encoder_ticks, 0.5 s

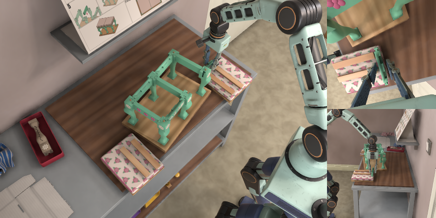R joints 36 50 11 84 -11 47 -100, 534 -275 856, 1 0 -100, 98 -19 1, 34. Torso joints 369. Base. Camera 204 609 1966, 28 -44 -85, -82 -57 2
2455,2615,2170,3004,1925,2581,906,34,369,0,0,2048

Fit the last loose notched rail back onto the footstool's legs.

2455,2616,2170,3004,1926,2581,906,0,369,0,0,2048
